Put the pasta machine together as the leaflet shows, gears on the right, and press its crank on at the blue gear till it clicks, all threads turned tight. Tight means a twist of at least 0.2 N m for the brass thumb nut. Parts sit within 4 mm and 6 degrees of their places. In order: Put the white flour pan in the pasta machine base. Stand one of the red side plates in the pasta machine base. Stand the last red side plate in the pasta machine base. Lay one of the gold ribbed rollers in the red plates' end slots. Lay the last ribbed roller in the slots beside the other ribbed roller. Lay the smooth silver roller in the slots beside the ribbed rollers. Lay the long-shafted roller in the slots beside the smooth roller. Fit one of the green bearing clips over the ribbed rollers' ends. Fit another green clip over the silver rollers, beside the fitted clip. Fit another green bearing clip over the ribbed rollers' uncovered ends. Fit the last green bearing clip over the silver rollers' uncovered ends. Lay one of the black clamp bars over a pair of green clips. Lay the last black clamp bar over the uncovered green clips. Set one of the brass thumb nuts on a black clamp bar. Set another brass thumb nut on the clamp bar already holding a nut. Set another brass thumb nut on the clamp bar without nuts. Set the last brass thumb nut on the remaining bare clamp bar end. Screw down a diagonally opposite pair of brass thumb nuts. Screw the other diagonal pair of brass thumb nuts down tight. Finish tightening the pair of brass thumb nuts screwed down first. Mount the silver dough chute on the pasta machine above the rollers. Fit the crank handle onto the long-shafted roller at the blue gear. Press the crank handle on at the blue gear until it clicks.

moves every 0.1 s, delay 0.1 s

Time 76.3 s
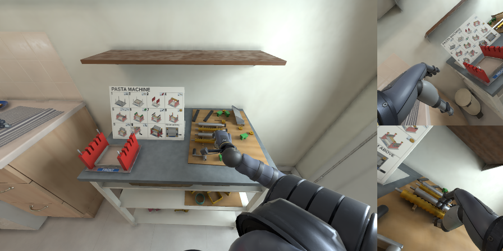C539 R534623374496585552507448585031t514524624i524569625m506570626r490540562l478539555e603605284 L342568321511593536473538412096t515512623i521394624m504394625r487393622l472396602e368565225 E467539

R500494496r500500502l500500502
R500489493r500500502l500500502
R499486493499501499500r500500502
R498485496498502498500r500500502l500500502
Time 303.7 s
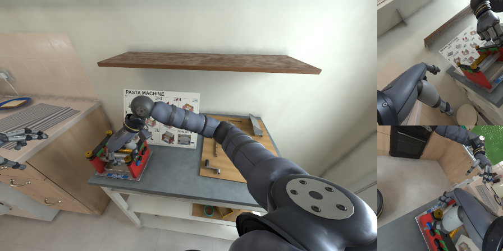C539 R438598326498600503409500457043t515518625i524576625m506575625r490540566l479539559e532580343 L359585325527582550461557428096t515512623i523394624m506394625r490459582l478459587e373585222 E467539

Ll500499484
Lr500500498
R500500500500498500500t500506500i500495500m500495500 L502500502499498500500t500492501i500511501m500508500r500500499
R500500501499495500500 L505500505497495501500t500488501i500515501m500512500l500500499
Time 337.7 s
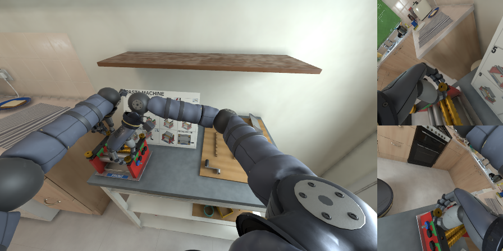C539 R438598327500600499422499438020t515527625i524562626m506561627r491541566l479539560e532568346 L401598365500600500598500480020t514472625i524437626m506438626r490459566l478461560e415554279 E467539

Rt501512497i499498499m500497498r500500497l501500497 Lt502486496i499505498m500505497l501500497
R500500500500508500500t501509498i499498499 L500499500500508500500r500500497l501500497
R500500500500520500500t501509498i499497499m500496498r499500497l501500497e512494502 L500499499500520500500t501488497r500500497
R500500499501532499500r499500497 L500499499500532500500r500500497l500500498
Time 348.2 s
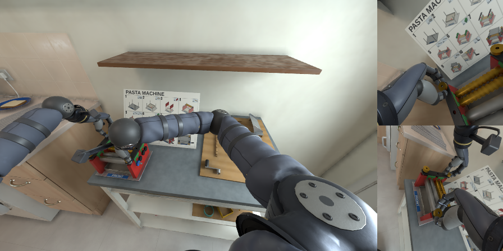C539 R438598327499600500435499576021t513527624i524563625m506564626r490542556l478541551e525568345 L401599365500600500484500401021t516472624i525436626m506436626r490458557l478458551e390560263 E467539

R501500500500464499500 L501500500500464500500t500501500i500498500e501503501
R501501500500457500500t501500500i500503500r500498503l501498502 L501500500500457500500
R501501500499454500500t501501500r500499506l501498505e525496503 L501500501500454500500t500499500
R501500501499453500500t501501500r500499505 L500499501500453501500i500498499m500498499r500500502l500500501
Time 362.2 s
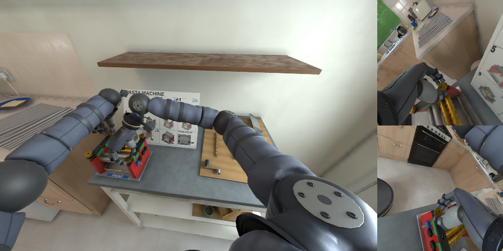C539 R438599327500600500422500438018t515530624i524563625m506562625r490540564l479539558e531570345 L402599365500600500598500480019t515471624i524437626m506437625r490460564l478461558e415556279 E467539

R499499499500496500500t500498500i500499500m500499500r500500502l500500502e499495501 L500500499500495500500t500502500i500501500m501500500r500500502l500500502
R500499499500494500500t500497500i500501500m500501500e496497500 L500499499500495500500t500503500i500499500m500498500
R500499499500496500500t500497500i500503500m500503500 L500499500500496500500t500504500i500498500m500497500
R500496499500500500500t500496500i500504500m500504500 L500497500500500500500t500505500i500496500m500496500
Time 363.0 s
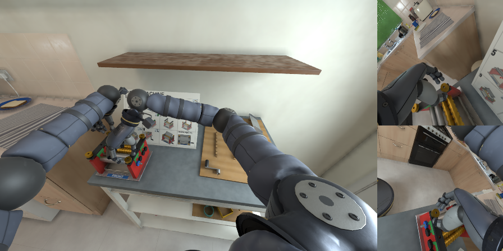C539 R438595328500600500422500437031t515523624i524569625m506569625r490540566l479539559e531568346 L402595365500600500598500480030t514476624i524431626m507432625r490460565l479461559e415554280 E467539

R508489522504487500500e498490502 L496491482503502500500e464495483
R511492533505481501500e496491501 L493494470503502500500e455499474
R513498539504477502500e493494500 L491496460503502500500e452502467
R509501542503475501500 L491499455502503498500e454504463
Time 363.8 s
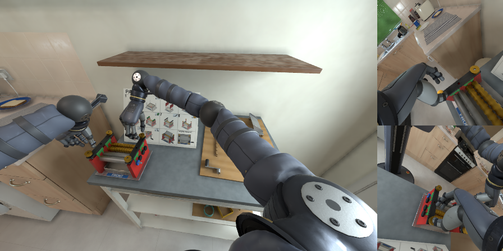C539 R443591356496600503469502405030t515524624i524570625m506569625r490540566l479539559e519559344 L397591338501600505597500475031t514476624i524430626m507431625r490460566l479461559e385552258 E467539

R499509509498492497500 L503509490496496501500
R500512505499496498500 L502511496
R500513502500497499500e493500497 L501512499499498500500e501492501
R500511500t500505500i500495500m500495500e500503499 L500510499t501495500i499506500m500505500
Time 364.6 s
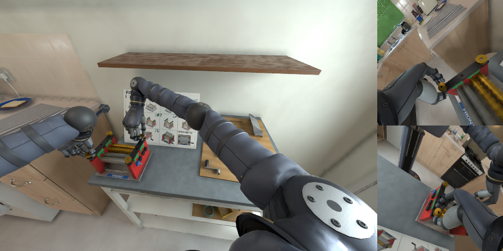C539 R442598359500600500480500402022t515527625i524564625m506564626r490540566l479539559e506558340 L397598333500600500598500480021t515472625i524437626m507436625r490460566l479461559e384552256 E467539

Ri500495500m500500499 Lt501497500i499503499m499500500
Rt500503500i499499500m500498499 Lt501491499i499504499m499501499r500499498l500500499
R501500500500506500500t501509498i499498499m500497499r500501498l500500499 L501500500500506500500t501489498i499505499r500500497l501500497
R500500500500517500500t501510498i499497499m500496499r500500497l501500497 L501500500500517500500m500503498r500500497
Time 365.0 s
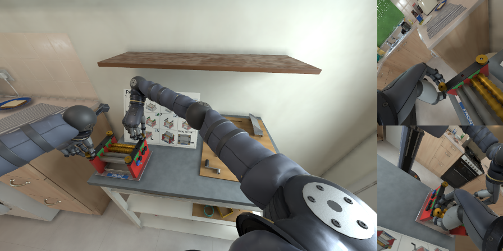C539 R442598359500600500479500402021t515527625i524562626m506562625r490540566l479539559e506558340 L397598333500600500598500479019t515471625i524437626m506437625r490460565l478461559e384552257 E467539

R500500500500531500500i499497499 L500500500500531500500i499507498m500504499r500500497l501499497
R500500500500544500500t501509498i499495498m499494498r500500497l501500497 L500500500500544500500r500500497
R500500500500551500500t501509498r500500497 L500500500500551499500r500500497l500500498e476502462
R500500500500553501500t501511497l500500498 L500500499500553499500t501490498i499507498r500500497l500500498
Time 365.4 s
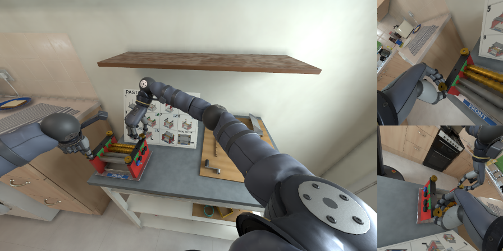C539 R442598359501600500426501433019t515528624i524561625m506562625r491540561l479539555e527565346 L397598333500600499567500426018t515471625i524438626m506438625r491460561l479460555e375553243 E467539

R500500500500551501500t501512497i499494499m500494498r499500497l500500498e546501505 L501500499500551500500t501489497i499508498m500504498l500500498
R501500500500548501500l500500498 L501500499500547500500t500488497r500499497l500499498e490501478
R501500500500545501500i499494498r500501497l500501498 L500500500500545499500i499509497m500505498
R501500499499543501500t502512497l500501498e515499500 L500500500500544499500l500499499
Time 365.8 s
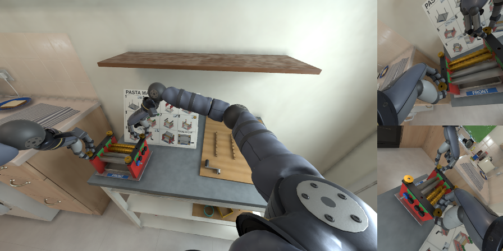C539 R443598359500600501400500491018t514529624i524561626m506562626r490540559l479540553e541564347 L397598333499600499509499400018t515470624i524437626m506438625r491459558l479459552e371554235 E467539

R500500499499543500500 L500500499500543499500t501488497r499499499l500499499
R500500499500544499500t503512497m500493497r499501499l500501499 L500500499500543499500
R500500499500545499500 L500500499500545499500
R500500499500547500500 L500499499500547499500r500498499
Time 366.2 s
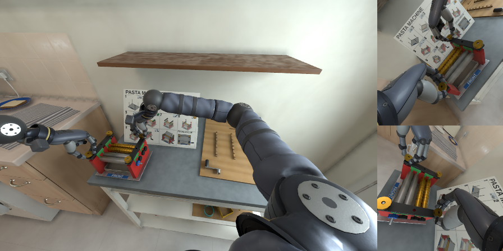C539 R442598359500600500415500553018t513529624i524561625m506562626r490541557l478541551e544563347 L397598333500600499447499415018t514470625i524438626m506438625r490458557l478458551e371557235 E467539

R500500499500551500500t504511497m500492497r500502499 L500500499500550500500
R500499499500548499500t502507498i499497499m500495498r500501500 L501499499501548500500t501493498i499505499m500503499r500499500
R500499499501535499500t500501500i500499500m500499500r500499500 L501499499501535500500t500499500i500501500m500501500r500501500
R500499498501518499500t500499500i500501500m500501500 L500499499500518500500t500501500i500499500m500499500
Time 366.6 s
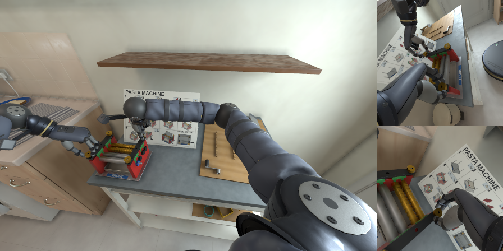C539 R442598359499600500469500595019t514528624i524561625m506562626r490542556l478541551e532563346 L397598333501600500405501469018t514471625i524438626m506438625r490457556l478458551e380560250 E467539

R500500498500500498500t500498500i500503500m500503500 L500499499500499501500t500502500i500497500m500497500r500501500
R500500499500481498500t500497500i500504500m500503500 L500500500500481501500t500503500i500496500m500496500e486500480
R500500499500463499500t500496500i500504500m500503500e531497504 L499500499500463501500t500504500i500494500m500495500r500501502l500501501
R501500499499453500500t500499500i500504500m500504500r500500502l500499501 L500500499500452500500t500502500i500496500r500502503
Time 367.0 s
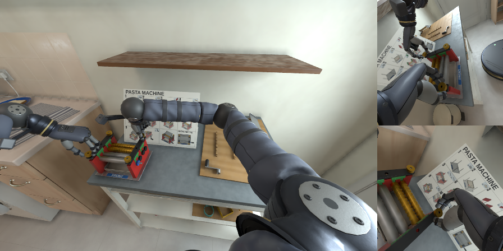C539 R442597359500600500458500591025t513526624i524565625m506566626r490541556l478541551e531563346 L397597333500600500409499459025t514474625i524434626m506435625r490458556l478458551e380559251 E467539

R502499500499451500500t501500500m500502499r500500504 L501500499500451500500t501500500i500499500r500501506l500502505
R501500501500453501500r500499503l501498505 L501500500501453500500i499501499l500501504
R500500501500455501500t501501500r500499506l501499504e514497500 L500499501501455500500r500500503
R500500501500456500500 L500500500501456500500r500500502l501500502
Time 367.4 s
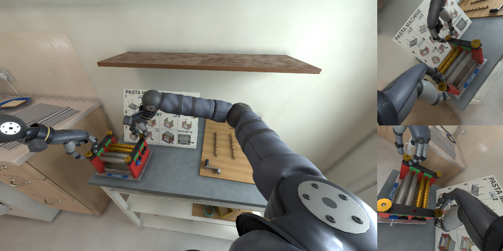C539 R442598359500600500409500542029t514525624i524568625m506569625r490540560l479539555e543563347 L397598333499600499458499409028t515475625i524432626m506432625r490460562l478460556e371557236 E467539

R500499501500457501500t501500500r500501503l500500502e499500500 L501500500501457500500r500500502e499494497
R500500500499457501500t501500500r500500502 L501500500501456499500r500500502l500500502
R500499501499455500500r500500502l500500502 L500500501500455499500r500500502l500500502
R500500501500451500500 L499499501500451500500
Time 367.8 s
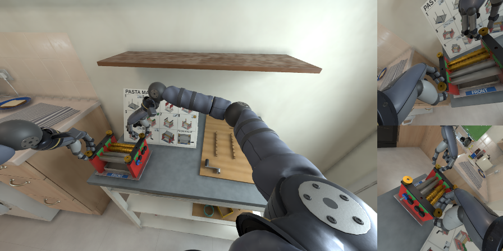C539 R442597359500600500402500478028t515525624i524568625m506569625r490540565l478539557e542562347 L397597333500600500522500403028t515475625i523432625m506432625r490460565l478460558e370554234 E467539

R500501500500448500500l500500502 L500500500499448501500
R500501499500447500500e446489492 L501500500499447501500e522494538
R499500500500449500500t500505500i500495500m500495500l501500501 L501500500500449500500t500493499i500504500m500505500
R500499500501458500500 L500499500500458500500
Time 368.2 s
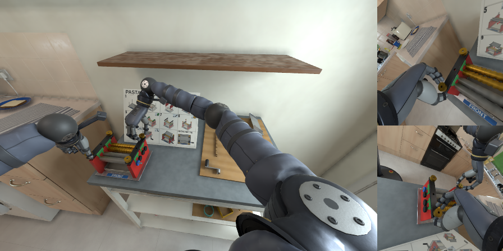C539 R442598359500600499445499416028t515525624i524568625m506568625r490540566l478539559e523562345 L397598333500600501584500445028t515475625i523432625m506432625r490460566l478461559e376552246 E467539

R500500499501470499500t500505500i500495500m500495500 L500501499499469500500t500494500i500504500m500505500
R500499500501484499500t500499500i500495500m500495500 L500500499498483501500t501500500i500504500m500505500
Ri500495500m500495500 Li500504500m500501500
Rt499503500i499499500m500499500 Lt501495499i500500499m500502499
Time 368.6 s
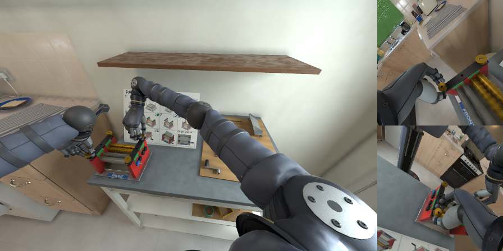C539 R442598359499600499480499402021t516526625i524561626m506562626r490540566l479539560e507558340 L397598333499600500598501480021t515473625i523437625m506437626r490460566l478461559e384553256 E467539

R500500500t500509498i499498499m500499499r500500499l500500499 Lt500489497i500500499m500503498r500500499
R500500500500503500500t500513497i499496498m500497498r500500497l500500497 L501500500500503499500t500488497i500502499m500504498r500500497l501500497
R500500500500513500500t501515496i499494498m500495498 L500500500500513499500
R500500500500525500500t501513497r500500497l501500497e533506513 L499500500500525500500t500491498i499504499m500505498r500500497e485496481
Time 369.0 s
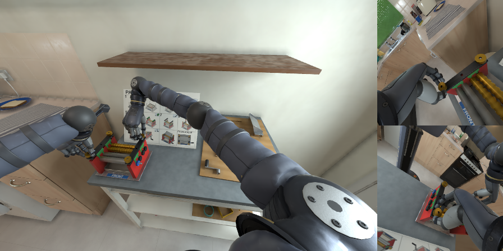C539 R442598359500600500476499403019t516528625i524561625m507562625r490540564l479539558e507558340 L397598333500600500597500476019t515470624i524437625m506436626r490460564l479460557e384553256 E467539

R500500500500539500500m499495498r500500497 L499500500500539500500r500500497l500500498
R500500500500549500500r500500497l501501498 L500500500500549500500t500489497m500505498l500500498
R500500500500553500500r500500497l500500498 L500500499500553499500t500488497m500506498r500500497l500499498e477503462
R500500500500553500500 L500500499500553499500t500487497i500504499l500499498
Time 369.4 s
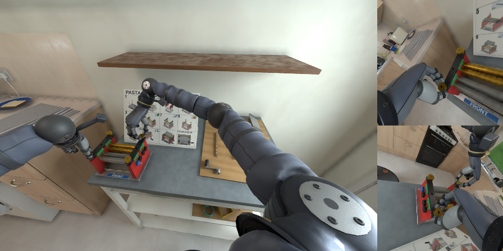C539 R442598359501600500424500435018t515529625i524561625m506562625r490540561l479540555e526562346 L397598333500600499566500425018t515470624i523437625m506437625r490460561l479460555e376553245 E467539

R500500500500550501500r500501497l500500498 L499500500501550499500t500488497r500499497l500499498e487501473
R500500500500546501500 L499500500501547499500i499505499l500499498
R500500500500544501500 L500500500501545499500l500499498
R500500500500543500500r500501499l500501499e506500500 L500500500501544499500r499499499
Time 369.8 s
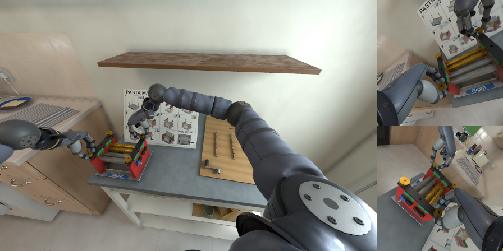C539 R442598359500600500400500502018t515529625i524561625m506562625r490541558l479540552e543562347 L397598333500600499498499400018t515470624i524437625m506437626r490459557l478459552e370553234 E467539

R500500500499544500500e496511499 L500500500501544499500
R500500500499546500500 L500500500500545500500
R500500500500547500500t503512497m500494497r499501499l500501499 L500500500500546500500r500499499
R500500500500549499500 L500500500500549500500
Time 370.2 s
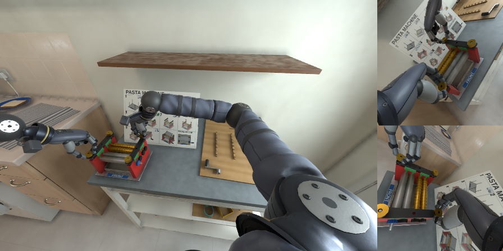C539 R443598359500600500423500563018t515529625i524561626m506563625r490541557l478541552e543563347 L397598333500600499437499422018t515470624i523437625m506437626r490458557l478458551e372558237 E467539

R500500499500551499500t502509498i499495499m500495498e462494498 L500500500500551500500t499491498i500504499m500506498
R500500499500541499500t501503499i500498499m500498499 L501500500501541500500t500497499i500502499m500502499
R500499499500526499500t500499500i500501500m500501500r501499501l500499501 L501499500501526500500t500501500i500499500m500499500r500501501
R501499499500507499500t500498500i500503500m500502500 L501500500500506500500t500501500i500497500m500497500
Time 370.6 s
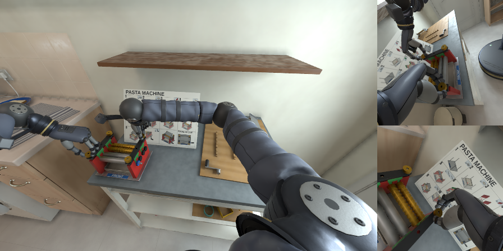C539 R442598359499600500476500597019t515529625i524561625m506563625r490542556l478542551e530562346 L397598333501600500403501476020t515471625i524437625m506437625r490458556l478458551e381559252 E467539

R501500499500489499500t500497500i500504500m500503500 L500500500499488501500t500502500i500496500m500496500
R501501499500469499500t500496500i500504500m500503500 L500500499499470502500t499502499m500496500
R501500500500455500500t500498500i500505500m500503500r500500503l501500502e536499503 L500500500500455501500e473502458
R501499500500451500500l501498503 L500500499501450500500i500499500r500500503l500501501
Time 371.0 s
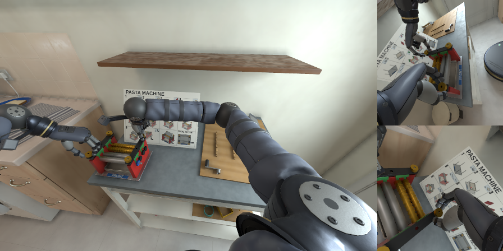C539 R442598359501600500451500587027t515525625i524566626m506567625r491541557l478541552e532562347 L397598333499600499413499451026t515474624i524433625m506432625r490459557l478458551e379560249 E467539

R501499500500452500500r499499503l501499505 L500499499501451500500t500501500r500501504l501502505
R500500500499453501500r499501504e519498500 L500499500501454500500l500501504
R500500501499455501500r500500504l500500503 L500500500501456500500r500501505l500501503
R500499501500457501500r500501503 L500501500500457500500r500500504l500500502
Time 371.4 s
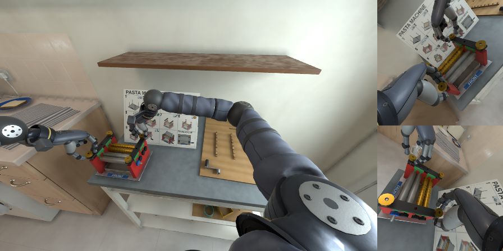C539 R442598359501600500406501533029t515525625i524569626m506568625r490541562l479540557e544562347 L397598333500600500466499406028t515475624i524432625m506432625r490460561l478460555e371558235 E467539

R500500501499456501500r500500502l500500502 L500500500500456500500r500499503
R500500501499455500500r500500502 L500499500500455500500r500500502l500500502
R500500500500453500500 L500499501500452500500
R500500500500449500500r500499501 L500500501500449500500r500500501l500500502
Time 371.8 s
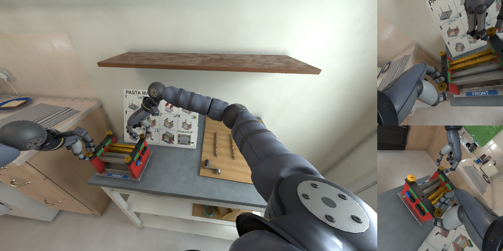C539 R443598359501600500405501468029t515525625i524569626m506569625r490541565l479539559e540564347 L397598333500600499532499405028t515475624i524432625m506432625r490460565l478460557e371554235 E467539

R500501500500447500500 L500500500500447500500
R499500500500446500500t500503500i500498500m500498500e443482489 L500500500500446501500t500499501m500502500l501501501
R499499500500454500500t500506500i500494500m500495500 L501500500499453501500t500496501i500504501m500505500
R500498500500465500500m500495500 L501500500499464501500t500495500m500505500
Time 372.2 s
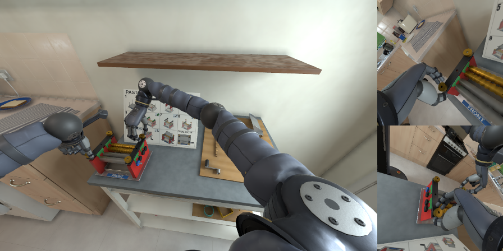C539 R442598359500600500455499411027t515526625i524567626m506567625r490540566l479539559e519561344 L397598333500600501589500455027t515475625i524433625m506433625r490460566l479461559e378553248 E467539

R500500499501479500500t500500499i499494500m500495500 L501500499499479500500t500493500i500505500m500506500e513499517
R500500499501491499500t500500499i500494500m500495500 L501499499499492500500t500498500i500507500m500506500
Ri500498500m500495500 Lt500498499i500502499m500502499
Ri500500499m500495500 L501500499500500500500t501493498i499503499m500502498
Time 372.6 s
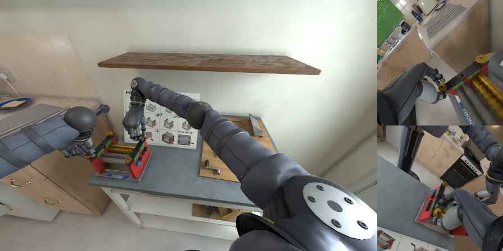C539 R442599359500600499480499402020t515525624i524561626m506560626r490540566l479539559e506558340 L397598333500600500598500480020t515472625i524438626m506438626r490460566l479461559e384553257 E467539

Rt500502500i499497499m500499500 Lt501488497i499505498m500504498r500500497l500499498
Rt500507499i499494499m500498499r500500499l500500499 Lm500504498l501500497
Rt501510498i499492498m500496497r500500497l500500497 Lt500491497r500500497l501500497
R500500501501504500500t501511498m500495497l501500497 L500500500500503500500r500500497l501500498
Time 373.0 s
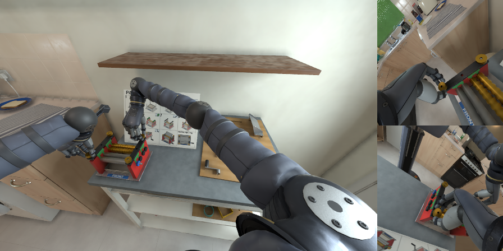C539 R442599359500600499480500402019t515527624i524561626m506560626r490540566l478539559e506558340 L397599333500600500598500480018t515470625i525437626m506437625r490460563l479461557e384553256 E467539

R501499501500514500500r500500497 L500500500500514500500t500492498r500500497l500500498
R501499501500527500500t501511497i498492498m500494498r500500497l501501498 L500499500500527500500r500500497l500500498
R501500501500541500500r500500497l500500498e550512516 L500499500500540500500
R501500500500551500500r500500497l500500498 L500500500500550500500t500489497i498506498r500499497l500499498e476500463
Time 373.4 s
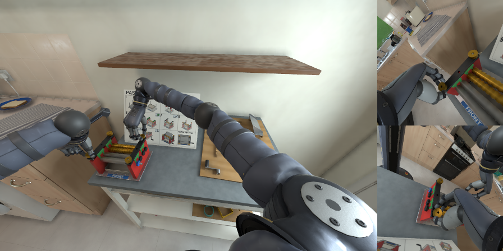C539 R442598359501600500445501416018t514528624i524561626m507560626r490540561l479540555e520561345 L397598333500600500583500445018t515471624i524438626m506437625r491460560l479461554e378553249 E467539

R501500500500554501500r500500497l500500498 L500499500500554499500t501488497m500505499
R501500500500554501500 L500499499500553499500m500505498l500499498
R501500500500550501500t503511497r500501498l500501498 L500500499501549500500t500488497i499507498r499499499l500499499e488501474
R502500499500546501500 L500500500501546500500r499499499l500499499
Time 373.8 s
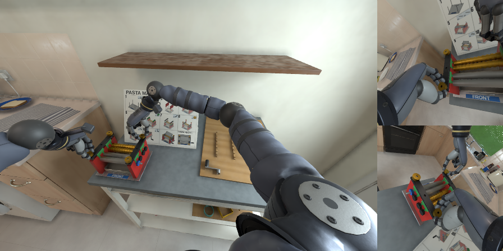C539 R442598360501600500404501471018t514527624i524560626m507560626r490540558l479540553e537562347 L397598333500600499529499404018t516470624i524437626m506438625r491459557l479460552e372554237 E467539

R502500499500544501500 L500499500500544499500l500499499
R501500499500542500500t504511498m499493497r499501499l500501499 L500499500500542499500
R501500498500542500500 L500499500500542499500r500499499
R501500498500544500500 L500499500500544499500
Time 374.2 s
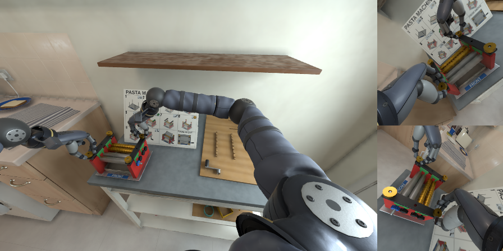C539 R442598360500600500406500534018t514528624i524560626m506560626r490541557l478541551e545559347 L397598333499600499465499406018t516470624i524437626m506438625r490458557l478458551e370556233 E467539

R501500498500546500500r500502499 L501499499501545499500
R500500498500549500500 L501499499500548500500
R500500497500551500500t503509497m500494497 L500499500500552500500t499489497i499506498m500504499r500499500
R500499497500543500500t501504499i499497499m500497499r500499500 L501499500500544499500t500495499i499503499m500502499
